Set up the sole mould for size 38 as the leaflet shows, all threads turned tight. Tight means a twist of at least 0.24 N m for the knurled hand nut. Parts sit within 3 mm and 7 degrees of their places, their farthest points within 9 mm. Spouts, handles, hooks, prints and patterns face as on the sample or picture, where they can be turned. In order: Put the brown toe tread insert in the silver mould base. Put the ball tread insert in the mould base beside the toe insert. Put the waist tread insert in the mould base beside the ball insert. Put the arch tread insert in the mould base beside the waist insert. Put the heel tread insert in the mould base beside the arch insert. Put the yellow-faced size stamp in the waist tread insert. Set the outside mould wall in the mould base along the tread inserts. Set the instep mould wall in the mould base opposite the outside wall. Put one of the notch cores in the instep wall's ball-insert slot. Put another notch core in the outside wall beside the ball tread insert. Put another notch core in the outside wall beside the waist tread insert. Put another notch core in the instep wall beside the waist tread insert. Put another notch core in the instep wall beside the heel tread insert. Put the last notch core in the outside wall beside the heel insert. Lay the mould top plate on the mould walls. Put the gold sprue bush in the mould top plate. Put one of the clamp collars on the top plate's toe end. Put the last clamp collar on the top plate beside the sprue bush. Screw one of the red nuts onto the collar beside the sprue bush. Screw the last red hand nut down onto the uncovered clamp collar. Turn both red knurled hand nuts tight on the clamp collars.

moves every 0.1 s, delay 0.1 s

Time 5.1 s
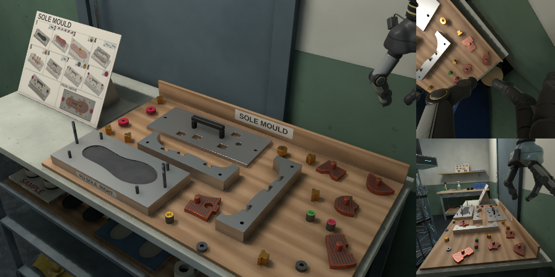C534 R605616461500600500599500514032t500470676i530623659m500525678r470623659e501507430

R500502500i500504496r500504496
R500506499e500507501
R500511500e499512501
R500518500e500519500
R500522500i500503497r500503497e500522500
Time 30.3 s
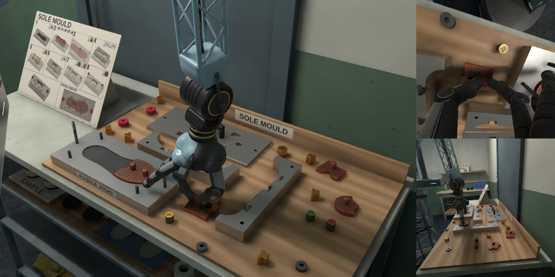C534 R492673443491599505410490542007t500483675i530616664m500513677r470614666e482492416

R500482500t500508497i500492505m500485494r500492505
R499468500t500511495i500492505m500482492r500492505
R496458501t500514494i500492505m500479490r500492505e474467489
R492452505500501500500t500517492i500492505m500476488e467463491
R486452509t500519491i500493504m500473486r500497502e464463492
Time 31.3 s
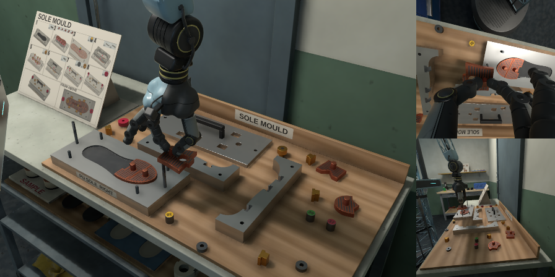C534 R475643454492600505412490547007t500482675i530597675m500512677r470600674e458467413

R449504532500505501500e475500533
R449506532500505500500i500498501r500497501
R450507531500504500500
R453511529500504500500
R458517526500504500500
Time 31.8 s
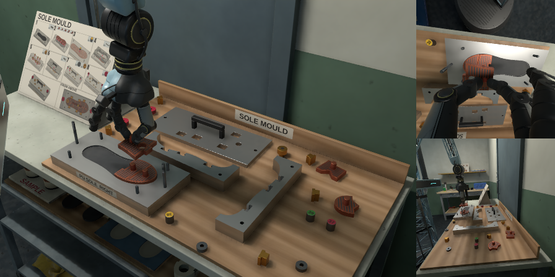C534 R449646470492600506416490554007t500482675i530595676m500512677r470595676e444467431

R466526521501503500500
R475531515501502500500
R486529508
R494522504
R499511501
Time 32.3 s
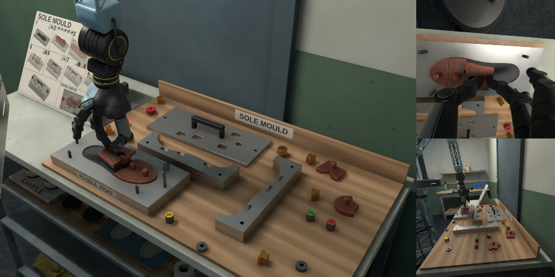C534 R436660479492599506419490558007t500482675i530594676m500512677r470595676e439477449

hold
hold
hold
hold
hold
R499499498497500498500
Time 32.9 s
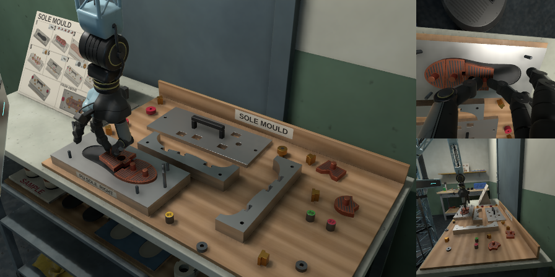C534 R436662479492599507419490557007t500482675i530594676m500512677r470595676e441480451

R498499498494500496500
R497499500494500495500
R498499501496500496500
R500499499498500497500
R501500499
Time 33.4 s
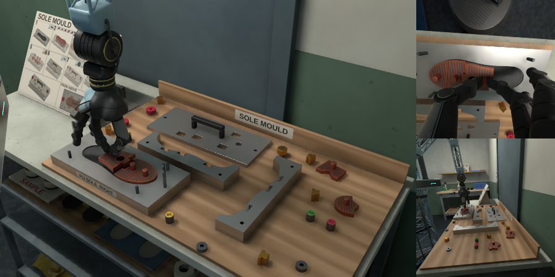C534 R435663479497600500419498558007t500482675i530594676m500512677r470595676e430479458

R500503500
R500505500
R500506500
R500506500
R500504499
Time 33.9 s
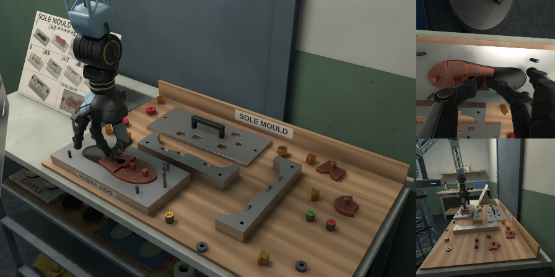C534 R435665478498600499419499558007t500482675i530594676m500512677r470595676e428481460

R501502499
hold
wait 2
R500500499t500511496m500484493
Rt500501500m500499500
R500500499t500499500m500501500
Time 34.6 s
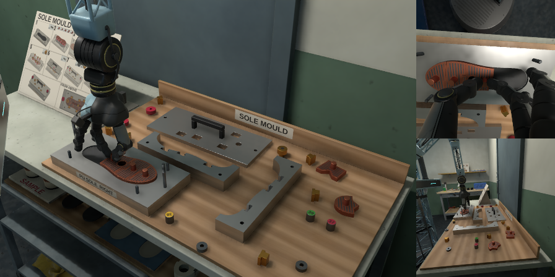C534 R435667478498600500419499558007t500482675i530594676m500512677r470595676e429483461

hold
R500500500t500499499m500500499
R500498500
R500490500t500495500i500502499m500504500r500502499
R504481500t500490500i500515492m500512500r500515492
R519477500t500489501i500520489m500513501r500517491
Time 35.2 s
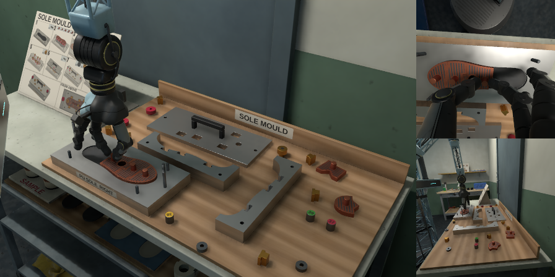C534 R435664478498600499419499558016t500478675i530596676m500516677r470596675e428482460

R536480500t500494501i500520488m500509501r500516490
R552488500i500515489r500515489
R560495500i500510492r500513490
R565499500
R566501500i500505496e536510486
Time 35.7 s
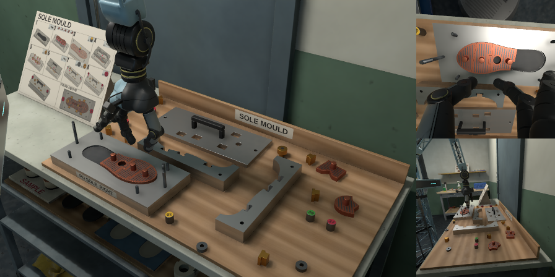C534 R458657478498600499418499558034t500470676i530621661m500527678r470622659e438477450

R566502499e534512487
R566502500r500501499e532513487
R566502500i500502498e532515487
R567502500501500499500e532516487
R566502499
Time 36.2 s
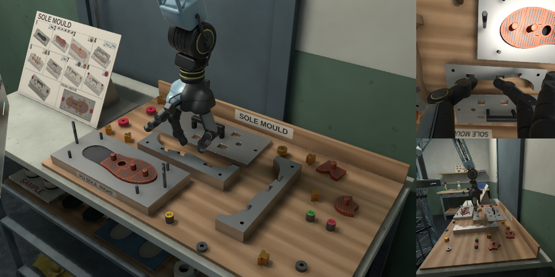C534 R489658478498600499418499558034t500470676i530623659m500527678r470624657e456484442

R566502500i500503497
R566502500
R566502500
R566501500500500498500
R566501500e524526494
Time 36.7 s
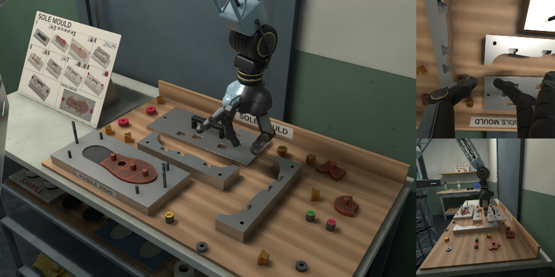C534 R526659478498600499418499558034t500470676i530622659m500527678r470624657e473494436

R565502500e525529494
R565503499e525532493
R566503499e525535493
R565503500501500499500e525539493
R561504501e523541494
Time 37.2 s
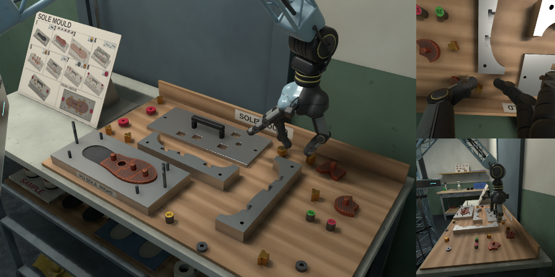C534 R560660478499600499418500558034t500470676i530622659m500527678r470624657e487511432

R555507500
R541509500
R526511500
R511508500
R503503501
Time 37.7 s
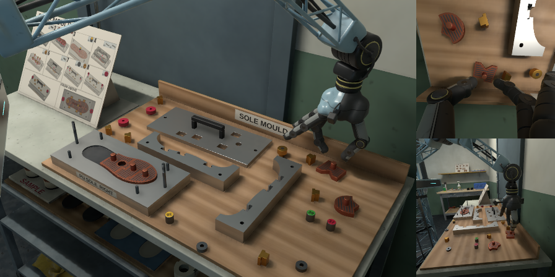C534 R581663478499600500418499558034t500470676i530622659m500527678r470624657e497531430

hold
hold
R500506500500500499500t500502500i500502498m500498500
R500513500t500506500m500495500
R499519500m500495500
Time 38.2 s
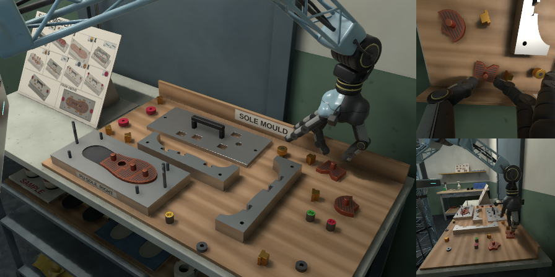C534 R582666478500600500418500558033t500471676i530622660m500526678r470624657e497533430

R500518500t500506500i500503497m500495500
R500514499t500506500m500495500
R500508499t500506500m500495500
Rt500506500m500495500
R499501500t500506500m500495500
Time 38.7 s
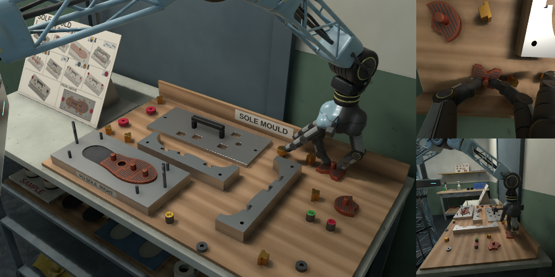C534 R582673478500600500418500558016t500480676i530621661m500519678r470624657e498538431

Rt500506500m500495500
Rt500501500m500499500
Rt500509496i500502498m500486494r500497503
R500501500t500517492i500499501m500473487r500493506
Rt500523488i500495504m500465480r500493506
Ri500493505m500466481r500492506
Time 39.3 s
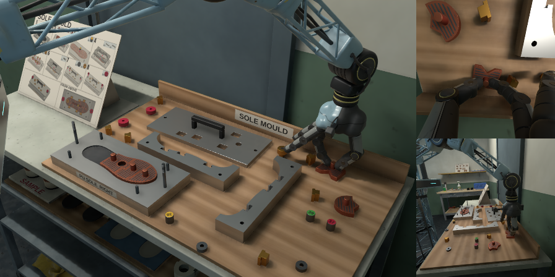C534 R582673478500600500418500558008t500483676i530619662m500515678r470622660e498538431

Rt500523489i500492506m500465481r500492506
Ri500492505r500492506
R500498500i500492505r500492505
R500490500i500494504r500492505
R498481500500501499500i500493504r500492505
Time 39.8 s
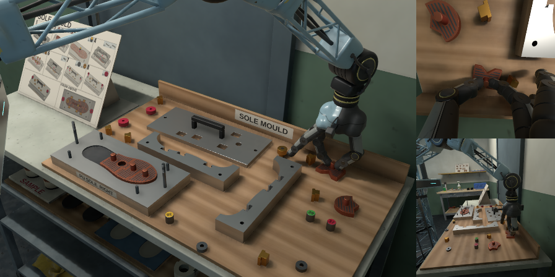C534 R582673478500600500418500558007t500484675i530608670m500515678r470610669e498538431

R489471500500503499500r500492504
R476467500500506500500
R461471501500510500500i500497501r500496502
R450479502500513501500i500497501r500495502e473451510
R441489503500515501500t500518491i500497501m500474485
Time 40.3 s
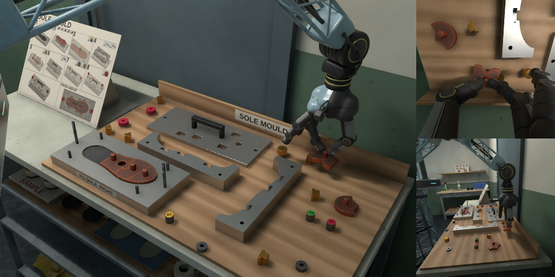C534 R575662478501600500422501562005t500485675i530601674m500513677r470599674e492521431

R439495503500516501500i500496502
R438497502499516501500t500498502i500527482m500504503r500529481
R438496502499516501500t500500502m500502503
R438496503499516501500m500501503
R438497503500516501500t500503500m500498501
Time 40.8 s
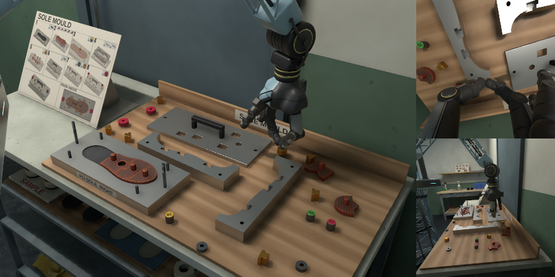C534 R542657479501600500444501583000t500488675i530618663m500509677r470617663e477501438

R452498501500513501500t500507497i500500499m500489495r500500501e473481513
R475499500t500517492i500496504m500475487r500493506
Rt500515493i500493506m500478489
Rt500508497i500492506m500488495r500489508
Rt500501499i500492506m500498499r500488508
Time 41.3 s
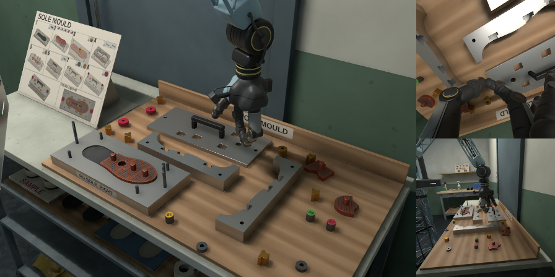C534 R523656480501600500460500591000t500490675i530622660m500507677r470619662e466492443

Rt500500499i500492506m500499499r500497502
R500496500t500499499m500500499r500503498
R501487499t500493500i500502499m500506500r500515490
R508481499501497500500t500485501i500510492m500516501r500512492
R526484498501489501500t500482501i500513489m500519501r500516487
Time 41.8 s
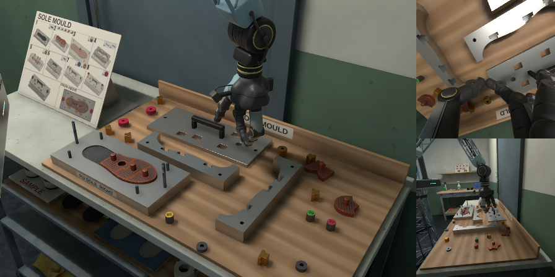C534 R523654480500600500459500591000t500487675i530612668m500510677r470608671e466491442

R546494497502480501500r500510491
R558506497503475502500i500509492r500508493
R562513497503473503500t500497500i500505496m500502500r500505496e546540476
R564517497503473503500i500505496e546548478
R562519497503473503500i500502498e542552480
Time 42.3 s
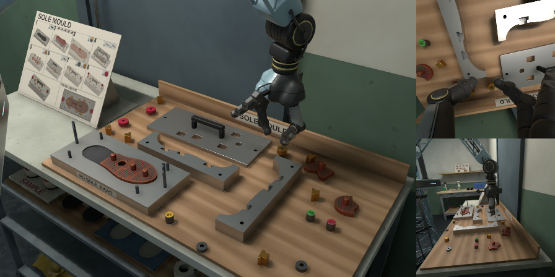C534 R545652479497600503431496572035t500470676i530623659m500528678r470624657e480500431

R558520497503475502500t500501500m500499500
R549520497502479502500i500502498
R534519499501486501500
R520515500501492500500
R508507500
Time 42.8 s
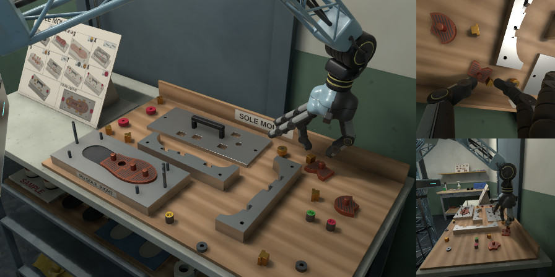C534 R572662478490599503409489540034t500470676i530623659m500528678r470625657e498527424

R502502500501499499500
R499500501
hold
hold
R499507500t500502500i500502498m500499500
